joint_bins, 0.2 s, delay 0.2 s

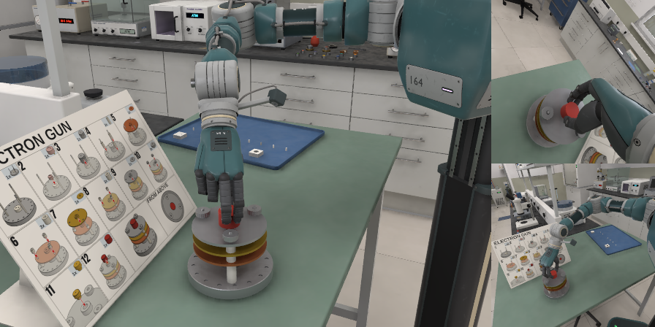R joints 87 40 -98 102 89 -44 -6, 526 7 129, 0 1 -100, 38 92 1, 28, tips 15 24 124, 24 66 126, 6 69 125, -10 42 56, -22 42 51. Torso joints 751. Base. Camera 805 635 523, -40 -82 -41, -90 44 -1

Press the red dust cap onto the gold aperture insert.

128 128 128 128 128 128 128 90 128 126 128 128 129 128 128 129 128 128 128 128 128 128 128 128 128 128 128
